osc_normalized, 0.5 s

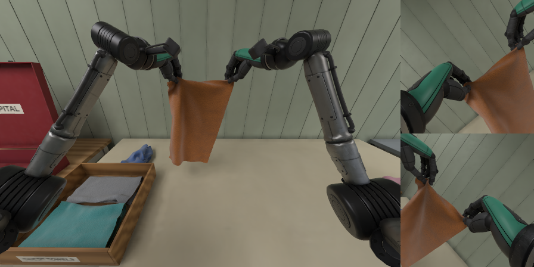R 653 -104 457, 58 30 -76, 67 36 65, 0, tips 16 48 121, 22 57 126, 3 55 124, -13 51 122, -28 53 109. L 655 80 458, 61 -20 -76, -73 23 -65, 0, tips 12 -45 121, 21 -59 127, 4 -58 126, -12 -49 121, -27 -51 110. Base. Head 0 18. Camera 163 -1 501, 89 0 -45, 0 -100 0

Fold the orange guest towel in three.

[-0.003, -0.001, 0.001, 0.000, 0.000, 0.000, 1.00, 0.000, 0.000, 0.000, 0.000, 0.000, 0.000, 0.000, 0.000, 0.000, 0.000, 0.000, 0.000, 0.000, 0.000, 0.000, 0.000, 0.000, 0.000, 0.000, 0.000, 0.000, 1.00, 0.000, 0.000, 0.000, 0.000, 0.000, 0.000, 0.000, 0.000, 0.000, 0.000, 0.000, 0.000, 0.000, 0.000, 0.000, -0.341, -0.257, 0.000, 0.000, 0.000]
